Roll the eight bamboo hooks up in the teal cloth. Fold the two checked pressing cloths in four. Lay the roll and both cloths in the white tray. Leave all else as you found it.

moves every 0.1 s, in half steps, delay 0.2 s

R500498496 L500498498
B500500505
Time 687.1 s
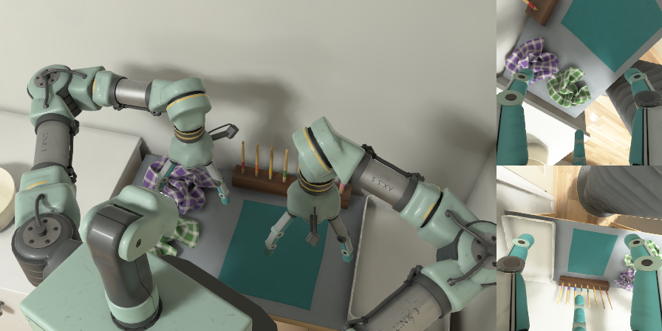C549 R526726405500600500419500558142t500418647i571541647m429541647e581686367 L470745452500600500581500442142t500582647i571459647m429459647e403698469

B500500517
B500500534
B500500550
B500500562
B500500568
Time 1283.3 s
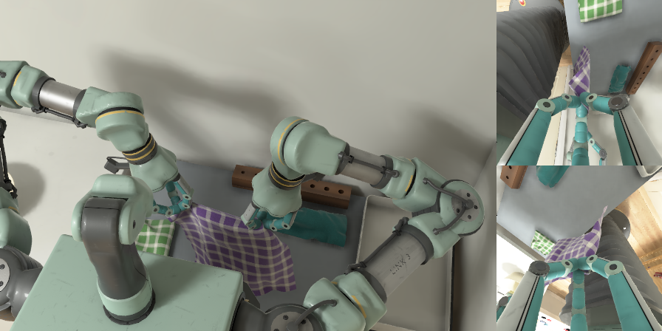C549 R505727412476597506502506400000t500492642i507500642m492503643e581698396 L464728422533594492483515597000t500509644i501496641m492500643e378672446

hold
hold
hold
hold
hold
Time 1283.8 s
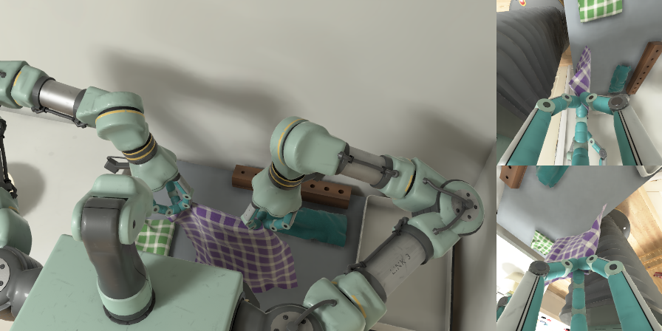C549 R505727412476597505502506400000t500492642i507500642m492503643e581698396 L464728422533594492483515597000t500509644i501496641m492500643e378672446

hold
hold
hold
hold
R500504500 L498504494
R502512500 L497512488
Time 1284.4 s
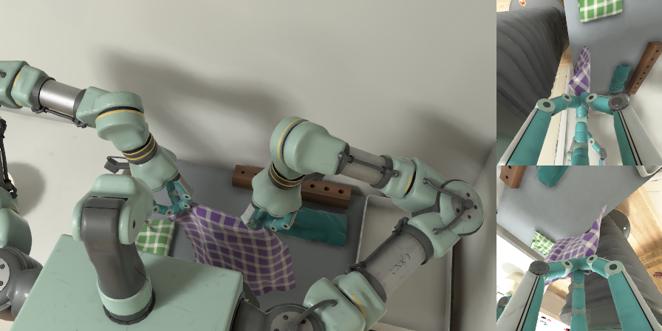C549 R505727412476597505502506400000t500492642i507500642m492503643e581698396 L464728422533594492483515597000t500509644i501496641m492500643e378672446

R502520502 L497520486
R502522504 L497522488
R502522506 L496522492
R502522506 L496522494
R502524506502500500500 L498524498502498498500
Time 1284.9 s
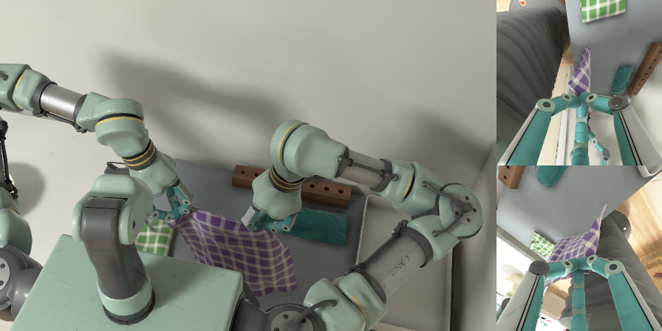C549 R505731413476597505502506400000t500492642i507500642m492503643e581701396 L464732420532594492483515597000t500509644i501496641m492500643e378674446

R502526506504500500500 L498526500
R502526508506500498500e498540498 L500526506504498498500
R502526510508502498500 L502526510
R501526512508502498500 L503528514504498500500
R503528512508502498500 L503528518504498500500
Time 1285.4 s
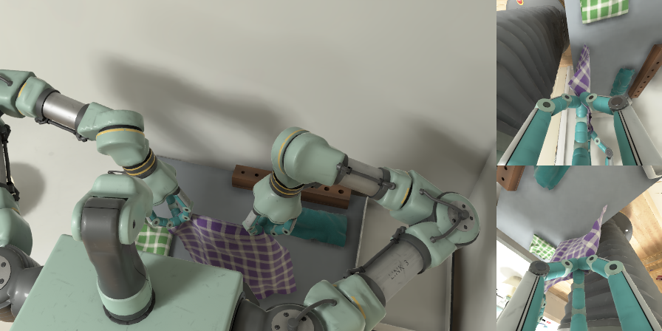C549 R505736415477597508502509400000t500492642i507500642m492503643e581708395 L464737421533594493482513597000t500509644i501496641m492500643e378678447

R503528512508502498500 L503528520
R503528514508502498500 L505528520504500498500
R503528514506502498500 L505528522504498498500
R503528516506502498500 L505526522e502514502
R505526518506502496500 L503526524504498500500
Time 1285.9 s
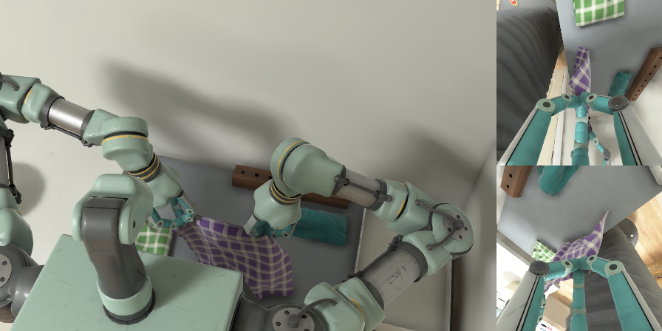C549 R506743419478597513500514401000t500492642i507500642m492503643e580715394 L465744426534594496481511598000t500509644i501496641m492500643e379682448

R505526520508502496500 L505526524
R505526524508502496500 L505526526504500500500
R505526524508502496500 L507526530504498500500
R507524528508502496500 L507524532504498500500
R507524528508502496500 L506524534504498500500
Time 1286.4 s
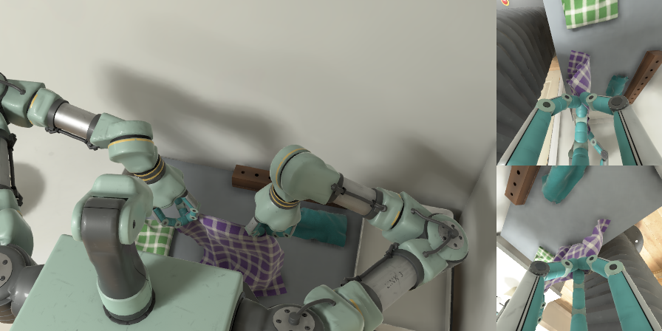C549 R507748423480596518499518402000t500492642i507500642m492503643e579721393 L466749431534594498481509598000t500509644i501496641m492500643e379685449

R509524530508502496500 L506524534
R509524532508502496500 L508524536504498500500
R509522532508502496500e486544493 L508522536
R509522532508502498500e484544493 L508522536504498500500
R507520532508502498500e482540495 L506520536504500500500
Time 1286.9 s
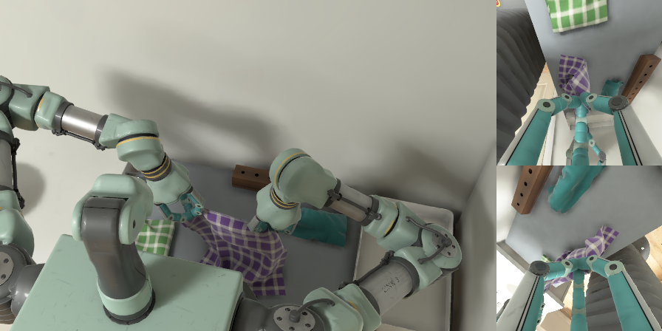C549 R509754431482595524498524403000t500492642i507500642m492503643e578727392 L468755439534594500480507598000t500509644i501496641m492500643e380688450

R509518532508502496500 L506518536504500500500
R507516530508502496500 L506516536504498500500
R507516530 L506516534
R507516530506502496500 L507514532504498500500
R507514530506502496500 L507514532
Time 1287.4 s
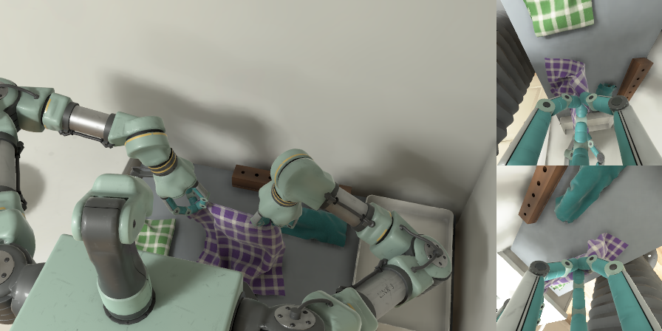C549 R511758438484594529497529404000t500492642i507500642m492503643e575734391 L470759447533594502479505598000t500509644i501496641m492500643e382691450

R509514530506502496500 L507512532
R507512530506500498500 L506512534
R507512530506500498500 L506512534502498500500
R507510532506502498500e478530501 L507512532
R509508532506502496500 L507510532504498500500
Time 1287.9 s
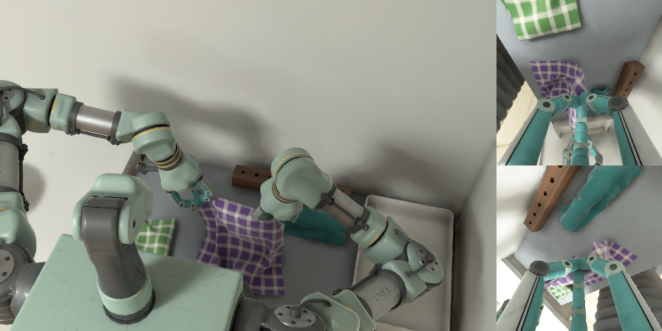C549 R512762445486594532497532405000t500492642i507500642m492503643e572739391 L472762454533594504479504598000t500509644i501496641m492500643e383693451

R509508530506502496500 L507508532e518504505
R509506532508502496500e480524501 L509508532e516500505
R507506528e480522503 L507506532504500500500
R505506520t500516490 L505506522
hold
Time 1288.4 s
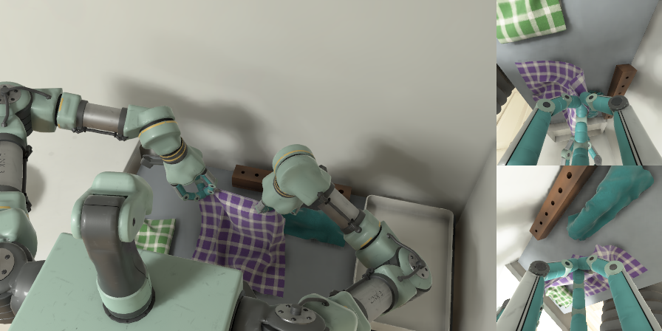C549 R514764452488592537497536407000t500492642i507500642m492503643e568743391 L474765461533594506478502598000t500509644i501496641m492500643e386693451

R502496502502500498500
Ri477490482
hold
hold
hold
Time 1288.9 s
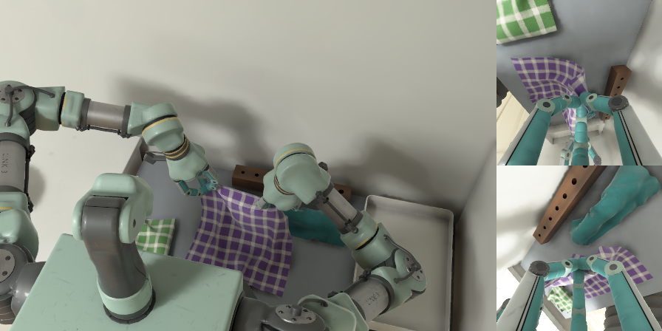C549 R514765453489592537497537407000t500492642i507500642m492504643e567744391 L474765463533594506478501598000t500509644i501496642m492500643e387693452

R500506498502502500500 L498504496502500502500
R498514496504502500500 L496512492506502502500
R496520494504504498500 L495518488508504502500
R494520494506504498500 L495520486508506502500
R494522492506504498500 L495518484508506502500
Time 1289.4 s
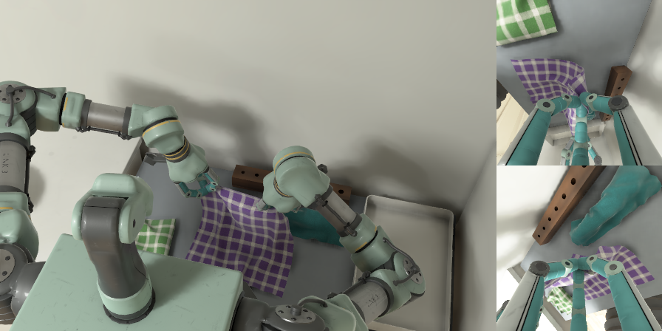C549 R514767453489591539496539408000t500492642i507500642m492504643e567747390 L474767462532594508479498598000t500509644i501496642m492500643e387694452

R494522490506504498500 L495520482510506502500
R495522488 L495520480510506502500
R495522488504504498500 L495520478510504502500
R495522484 L493520478508504502500
R493522480502504498500 L493522476508504502500
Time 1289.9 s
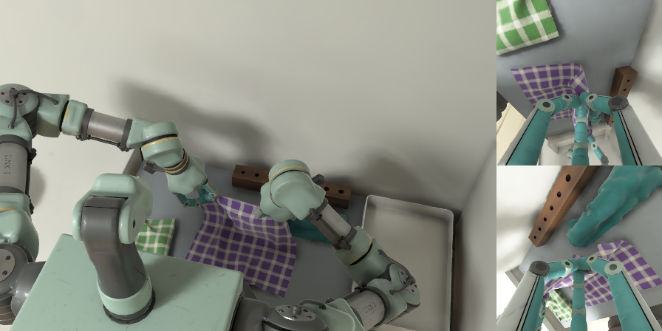C549 R513772452491590542494542409000t500492642i507500642m492504643e565752386 L473772459531594513484492598000t500509644i501496642m492500643e387696452

R491522474 L491524472508504502500
R489524469e491526478 L491524468508504502500
R490522463500502500500e493526476 L490522465506504502500
R490522459t500516490 L490522463506504502500
R490520459500504500500 L490522463506506504500
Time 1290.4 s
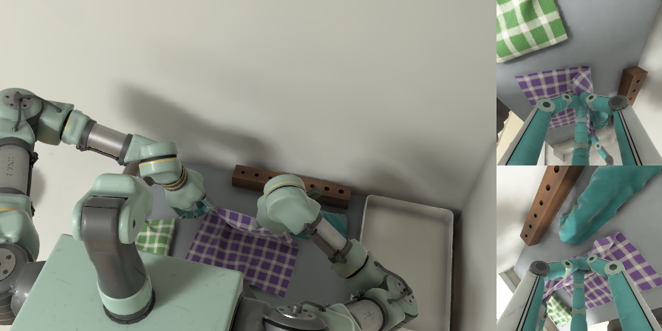C549 R512777446493590543492543410000t500492642i507500642m492504643e564756382 L471777453530594517487486598000t500509644i501496642m492500643e388699452

R488520459 L490520463508506504500
R488518459496504500500 L489518467
R488518459494502500500 L489518467504504502500
R490516461492502500500 L491518470502504502500
R490514461490502500500 L491516470502506504500
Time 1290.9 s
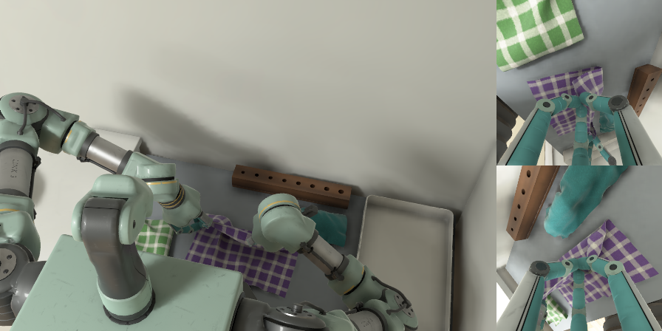C549 R509782438494591542490541409000t500492642i507500642m492504643e564759377 L469782447528594520491482598000t500509644i501496642m492500643e389702452

R490514461490502502500e498506492 L491516470e512506503
R488512459490502502500 L491514470502504504500
R488514459490502502500 L491514470502504504500
R488512457490502500500 L491512470504504504500
R488510459492502500500 L491514470502504504500
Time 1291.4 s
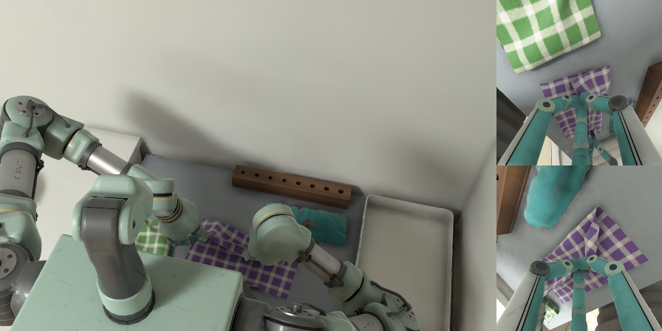C549 R507785431493593536489535407000t500492642i507500642m492504643e564760376 L468785442527594520494481598000t500509644i501496642m492500643e391703452

R488508459492502500500 L491512472502504502500
R491506472 L493508480502504502500
R495502482
hold
hold
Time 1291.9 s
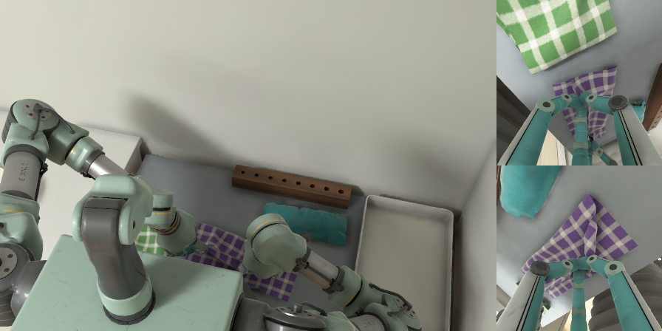C549 R505787424494595532487531406000t500492642i507500642m492504643e565760375 L466788437525595521497480598000t500509644i501496642m492500643e393706452

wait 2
R500502492498500500500 L498502492500504502500
R501506486496502502500 L499506484498508504500
R501510480494502502500 L499510478498512506500
R501510480492504502500 L499510478498512508500
R499510480 L499508478498512508500
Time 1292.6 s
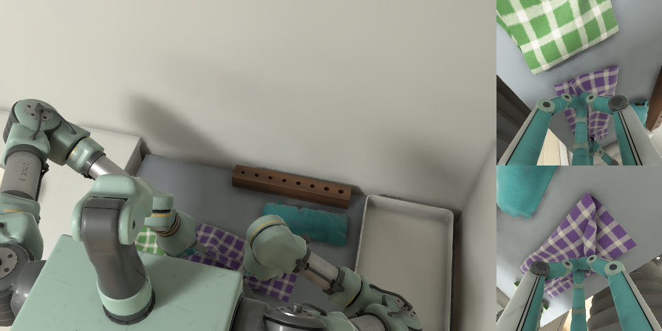C549 R505788423493595530487529405000t500492642i507500642m492504643e566760374 L466789436524595519500480598000t500509644i501496642m492500643e394706453

R499510482494504500500 L499508480498512508500
R499508482494502500500e496506494 L499508482498512508500
R499506484492502500500 L499508482498512508500
R499506484492502500500 L499506484498514508500
R499506486494504500500 L499506484498514506500
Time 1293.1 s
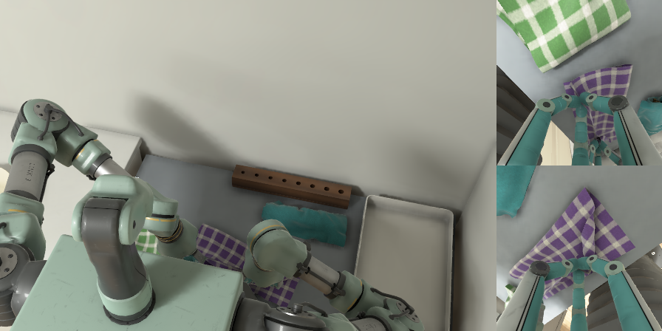C549 R506791419494597525485524404000t500492642i507500642m492504643e566761373 L466791431520597515511482598000t500509644i501496642m492500643e398706453

R501506486494504500500 L499504486498514506500
R501504488494504500500 L499504486498512506500
L500502490e518492501
hold
hold
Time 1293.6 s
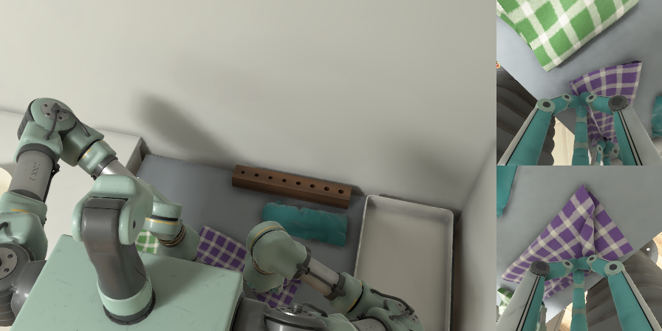C549 R506792416494598521482520404000t500492642i507500642m492504643e566760373 L466793429517598512520485597000t500509644i501496642m492500643e401705453

R498498498
hold
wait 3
R496498498
hold
hold
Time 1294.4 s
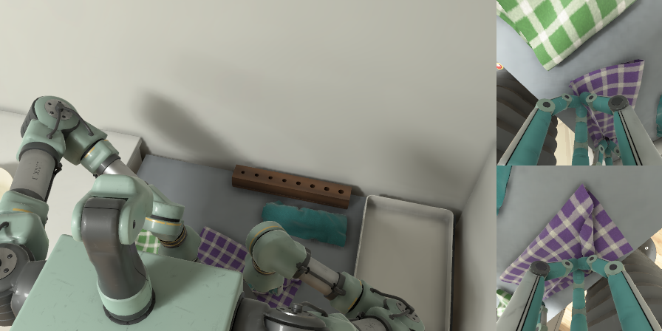C549 R506793416494598521482519404000t500492642i507500642m492504643e566760373 L466793428517598512521485597000t500509644i501496642m492500643e402705453

hold
Ri477490483 Lt500482489i483514484m524509482
Rt500515491i478491484m524487482 Lt500485492i486511489m520507487
Ri479491485m523488483 Lt500487493i488510490m518507488
Rt500509495i485495490m517491489 Lt500492496i494507495m513503493
Rt500499500i498502499m504499498 Lt500501500i505501501m502497499
Rt500491504i508508504m494505503 Lt500507502i513496504m494493503
Rt500490504i509509504m492506503 Lt500507502i514496505m493492503
Rt500491503i509508504m491505503 Lt500506502
Rt500494501i507505502m494504502 Lt500505500i507497501m495496501
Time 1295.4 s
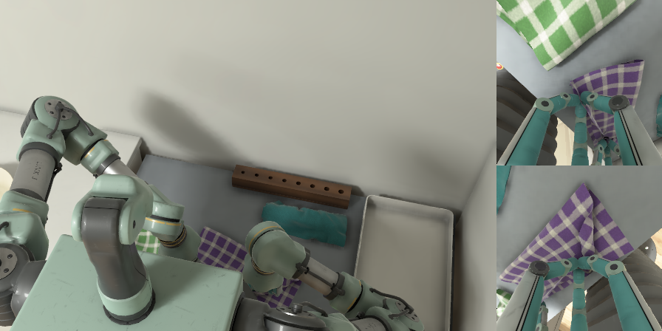C549 R505793416494598521482520404013t500485646i512506645m488507645e566760373 L466793428517598512521485597012t500515646i511493645m488494646e402705453

Rt500495500i506503500m495503500 Lt500505500i505497500m495497500
Ri504502500
hold
Rt500498500m498501500 Lt500502500i502499500m498499500
R498494498498500500500 L498496498
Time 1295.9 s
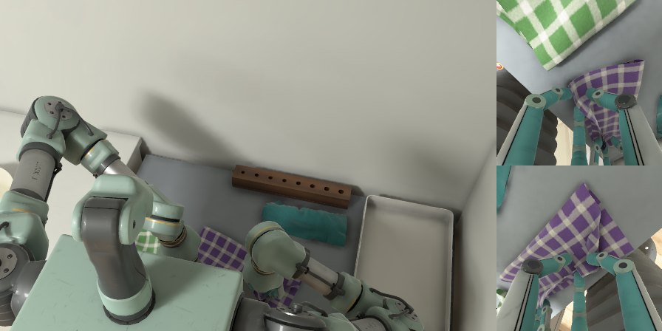C549 R505793416494598521482520404030t500477647i520511647m480512646e566760373 L466793428517598512521485597027t500522647i519489647m481489646e402705453

R500490496496500500500t500498500i502501500m498501500 L496492496t500502500i502499500m498499500
R500484494494500500500 L494486494
R500482490494500500500t500498500i502501500m498501500 L494482494t500502500i502499500m498499500
R500478490494500500500 L492478494
R502476490494500500500 L492476494t500502500
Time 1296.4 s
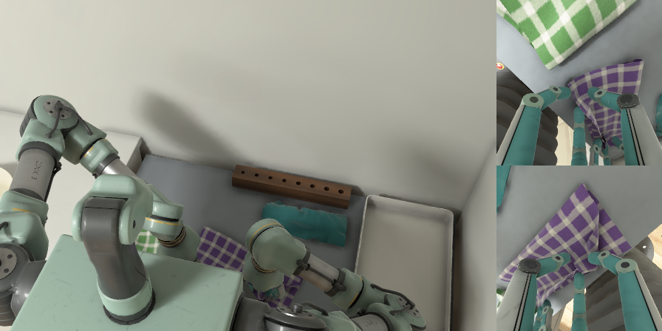C549 R505791415494598518482517403035t500474647i522513647m478513646e567758376 L466791428517598512521485597033t500524646i521488647m479488646e401704453

R502474494492502502500 L492474498496498500500t500501500
R504474496490506502500 L492474502492494498500t500501500i501499500m499499500
R504472500490508504500 L492470508488492495500
R506472502490510504500 L491468514486490495500t500501500i501499500m499499500
R508470504490510506500 L489464520484490495500
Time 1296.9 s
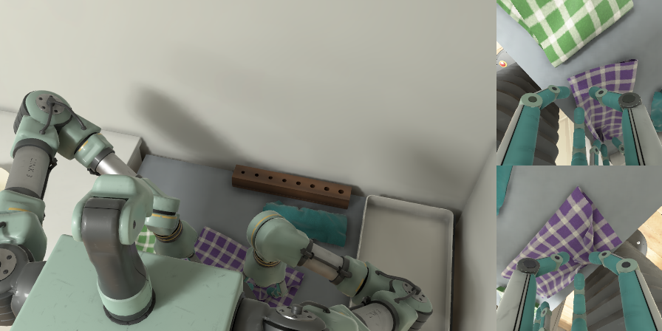C549 R506786414494599513480511403036t500474647i522513647m478513646e570751381 L464787428518598509518488598035t500526646i522487647m478487646e398701453

R512468507490510504500 L489462522484490495500t500501500i501499500m499499500
R514468509490510504500 L489460526484490493500t500501500
R514466509490510504500e513472513 L491458530486490493500t500501500i501500500m499499500
R514464511490510506500 L488456534486490493500t500501500i501500500m499500500
R513464513492510506500 L488456534486490495500e458468490
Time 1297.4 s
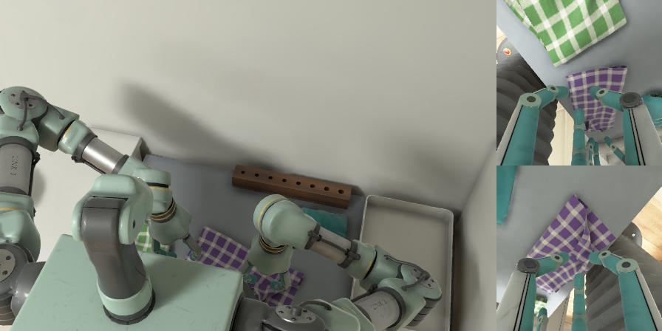C549 R508781416491599506473503404036t500474647i522513647m478513646e573744384 L462779433521598500511498599038t500527646i523486647m477486646e387697452

R512472509494506504500 L491466524e472478493
R506484504 Le486486497
hold
hold
L498500498500500500500
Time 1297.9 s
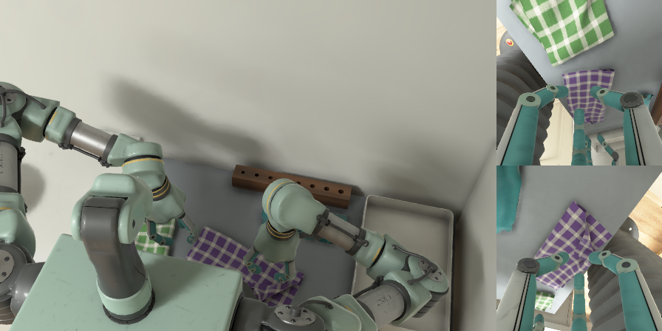C549 R510776418489599502469499405036t500474647i522513647m478513646e575740385 L461773437523597494507504600039t500528647i524486647m476486646e382692450

hold
hold
R512500493500492496500t500498500i502501500m498501500
R527504487500482492500t500497500i503502500m497502500
R537510482500474490500t500497500i503502500
R537512482500472490500t500497500i504502500m497502500
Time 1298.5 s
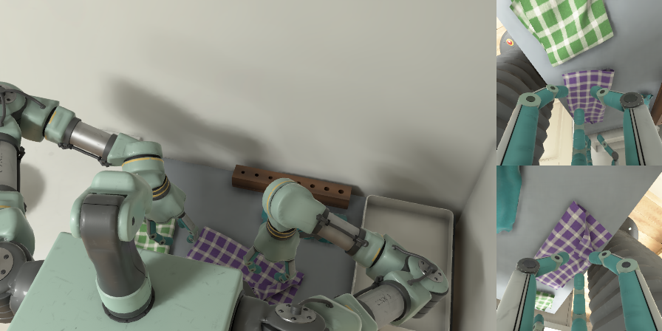C549 R512776417491600502472499404039t500472647i523514647m476514646e576740384 L461774438523597494507504600039t500528647i524486647m476486646e382693450

R535514482500472490500
R533516483501472488500t500497500i503502500m497501500
R529518485501472488500m498501500
R525518487501472488500t500496500i503502500m497502500
R521518489500472490500
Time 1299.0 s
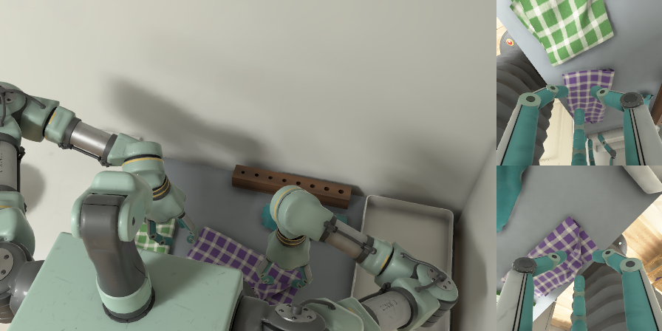C549 R520780414498600501492501400048t500468647i528516647m472516646e579740379 L461774437523597494507504600039t500528647i524486647m476486646e382693450

R516520491500472490500t500496500i503502500m497502500
R512520493500472490500t500498500i502501500
R508522494500472490500e494508500
R504524496500480492500e496506500
R500526496e496508496
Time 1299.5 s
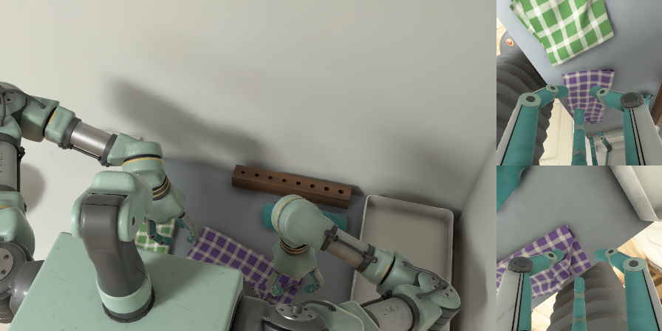C549 R523784412505600501512501401056t500464647i531518647m469518647e579743377 L461774437523597494506504600039t500528647i524486647m476486646e382693450

R500528498e492516490
R498530496e489526483
R498532498
R498530498
R500522498
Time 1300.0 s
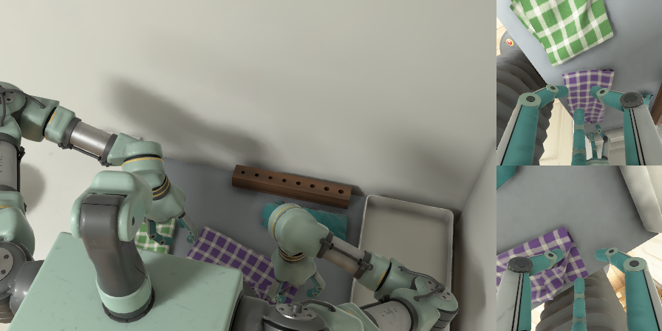C549 R524790412507600502517500401057t500464647i531518647m469518647e577746375 L461773437523597494507504600039t500528647i524486647m476486646e382693450

R500510498
hold
hold
hold
R498498498
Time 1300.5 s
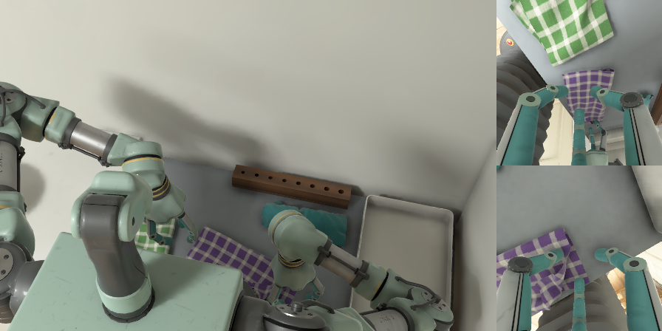C549 R524794412507600502517501401057t500464647i531518647m469518647e576749373 L461774437523597494507504600039t500528647i524486647m476486646e382693450

hold
R498500498
hold
R500500498
R500500500
R500502500t500498500i502501500m498501500
R502502500
R502500502t500496500i503502500m497502500
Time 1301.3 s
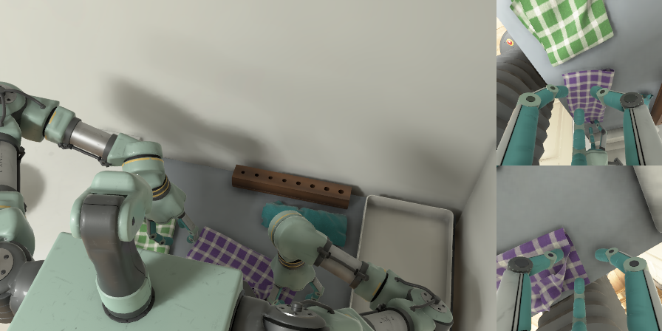C549 R524795412507600502517501401058t500463647i532519647m468519646e576749372 L461774437523597494507504600039t500528647i524486647m476486646e382693450

R504500502m496502500
R504500502t500496500i504502500m494503501
R504500502m494502501
R504500502t500496500i504502500m492503501
R504500502m492503501
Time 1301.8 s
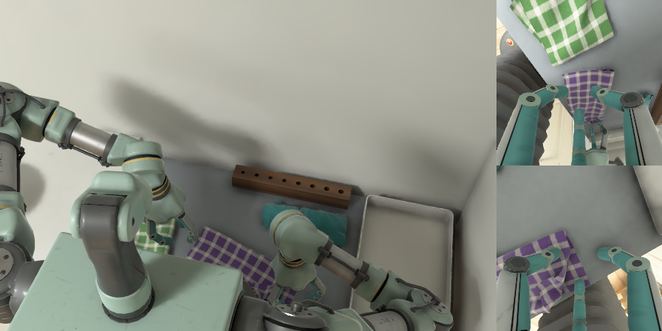C549 R524795413507600502517500401067t500458647i536521647m465521646e576749372 L461773437523597494507504600039t500528647i524486647m476486646e382693450

R504500502t500496500i503502500m490504501
R504500500
R504500500t500497500i503502500m490504500
R504500500m491504500
R504500502t500496500i504502500m491505500
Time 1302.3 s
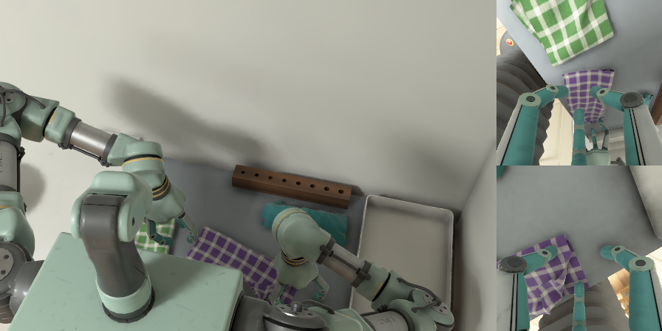C549 R525794414507600502517500401078t500454647i540523647m458524646e577749372 L461774437523597494507504600039t500528647i524486647m476486646e382693450

Rt500497500m493504500
R502500502t500496500i504502500m493504500
R504500500
R504500502t500496500i504502500m495504500
R504500502m496503500
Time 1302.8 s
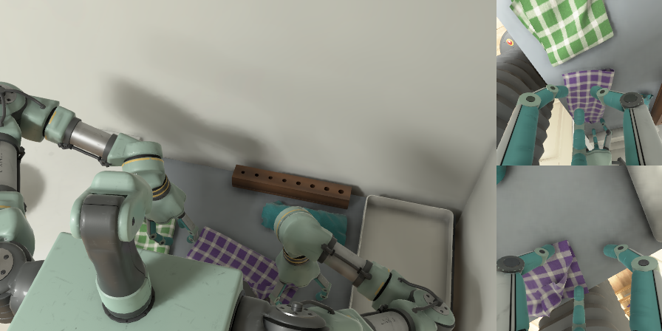C549 R526794415507600501517500401091t500449647i544526647m450528646e577749372 L461774437523597494507504600039t500528647i524486647m476486646e382693450

R504500502t500496500i503502500m496503500
Rm497502501
R504498500t500496500i503502500m497503501
R504500500m498502501
Rm499501500
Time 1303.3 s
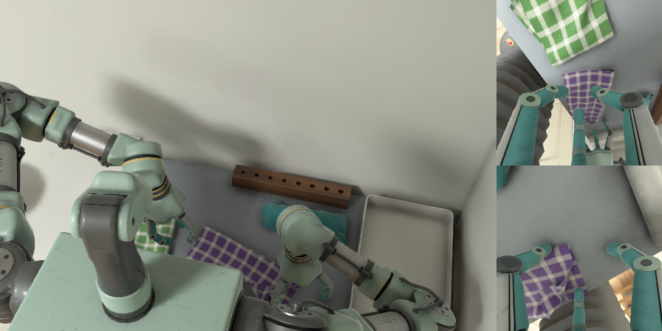C549 R527794415507600501517500401100t500444647i548528647m447530646e577749371 L461773437523597494507504600039t500528647i524486647m476486646e382693450

R500500500m501500500
Rm502500500
Rm503499501
R500500498m504499501
Rm505498501
Rm506498500
Rm506497500
Rm505497500
hold
Rm504498501
